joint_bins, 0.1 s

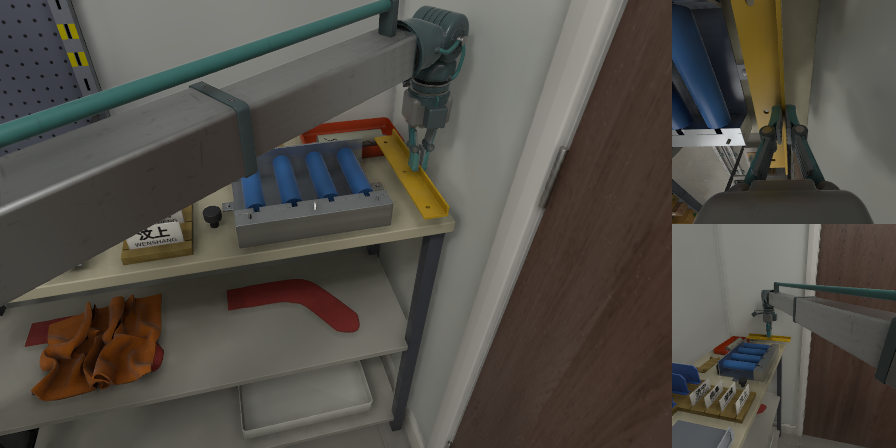R joints -34 91 271 271 0 -91 -56, 879 565 73, 0 0 -100, 100 1 0, 3. Torso joints 652. Base. Camera 563 -89 522, 18 74 -65, 97 -23 1

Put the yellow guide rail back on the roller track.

127 129 125 125 128 127 114 1 128 128 128 128
